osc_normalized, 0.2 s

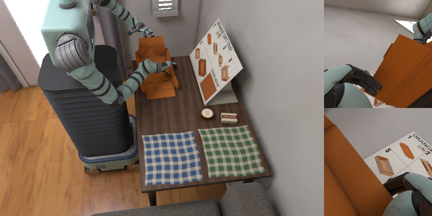R 469 76 27, 40 17 -90, 83 35 43, 48, tips 13 13 105, 18 74 106, 3 73 106. L 377 366 48, 43 -69 -58, -32 49 -81, 50, tips 13 -8 105, 18 -71 105, 4 -71 106. Base. Camera 290 -987 1063, 7 60 -79, 99 -13 -1

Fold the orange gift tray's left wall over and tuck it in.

[0.000, 0.000, 0.000, 0.000, 0.000, 0.000, -0.86, -0.002, -0.049, -0.006, 0.001, 0.006, -0.002, 0.000, 0.008, 0.000, 0.000, 0.000, 0.000, 0.000, 0.000, 0.000, -0.23, 0.000, 0.000, 0.000, 0.000, 0.000, 0.000, 0.000, 0.000, 0.000, 0.000, 0.000, 0.000]
